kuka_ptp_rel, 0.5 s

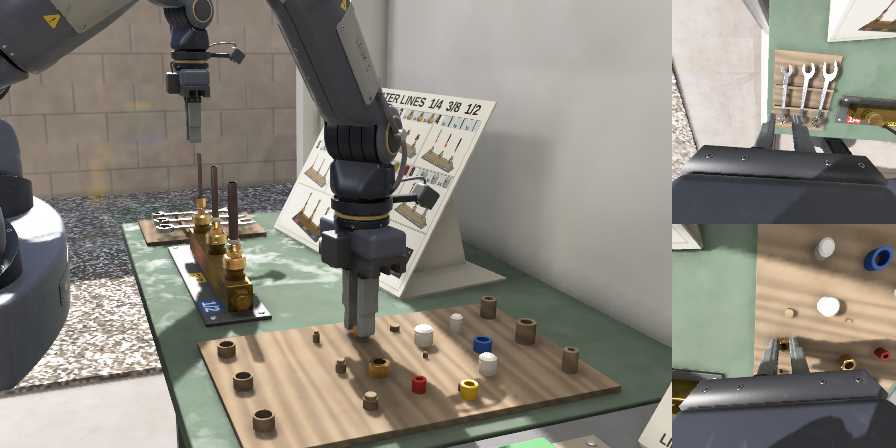R joints -2 56 8 94 -42 42 29, 496 -119 805, 0 0 -100, 22 -98 0, 16. L joints 27 24 -10 89 -14 56 -29, 409 492 950, 0 0 -100, 0 -100 0, 24. Torso joints 530. Base. Camera 195 -843 1131, 34 91 -26, 94 -35 1

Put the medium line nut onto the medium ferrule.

R: PTP_REL {A1 -0.33, A2 -2.79, A3 1.92, A4 0.00, A5 1.08, A6 3.59, A7 -3.29}
R: GRIP(9.6)
